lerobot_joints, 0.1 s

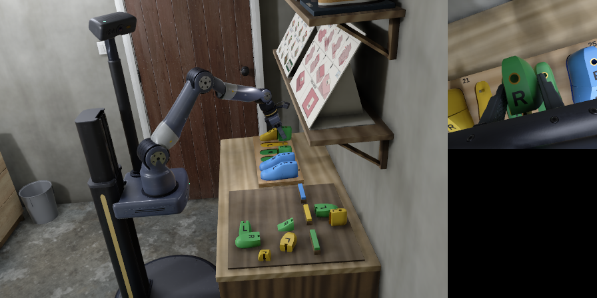R joints -29 50 61 -15 49 38, 639 277 135, 40 0 -92, -1 -100 0, 46. Torso joints 498. Base. Camera 438 -1531 1005, -5 89 -45, 99 0 -10
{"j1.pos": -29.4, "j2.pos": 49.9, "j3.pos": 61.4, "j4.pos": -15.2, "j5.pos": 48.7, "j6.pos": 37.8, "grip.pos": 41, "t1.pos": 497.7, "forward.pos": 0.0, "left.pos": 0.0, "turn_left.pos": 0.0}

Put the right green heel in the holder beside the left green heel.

{"j1.pos": -32.5, "j2.pos": 53.6, "j3.pos": 58.7, "j4.pos": -16.6, "j5.pos": 48.4, "j6.pos": 41.7, "grip.pos": 33, "t1.pos": 497.8, "forward.pos": 0.0, "left.pos": 0.1, "turn_left.pos": 0.0}
